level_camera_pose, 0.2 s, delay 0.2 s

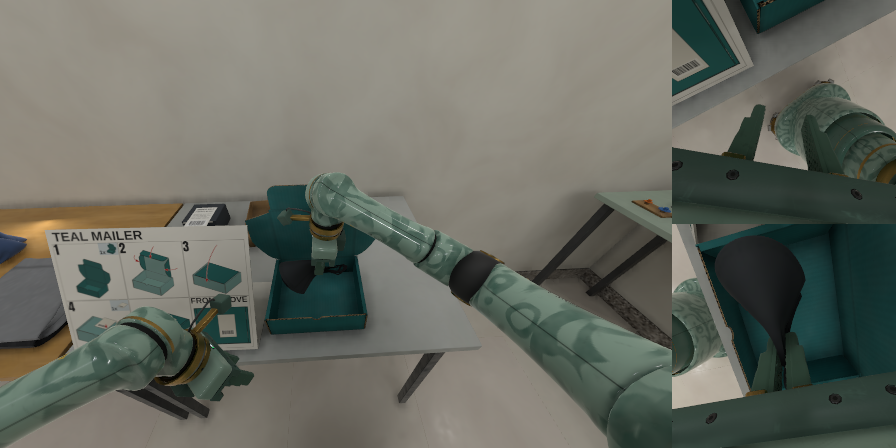R -41 427 345, -15 99 0, -5 -1 100, 6. L -187 490 149, 26 95 17, 80 -11 -59, 40. Base. Head -12 40. Camera 1338, 0 64 77, 100 0 0
R490607336485599500495499600006 L453622287526595517580489441040 B500500500 E500500

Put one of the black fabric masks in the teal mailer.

R490615338485599500495499600004
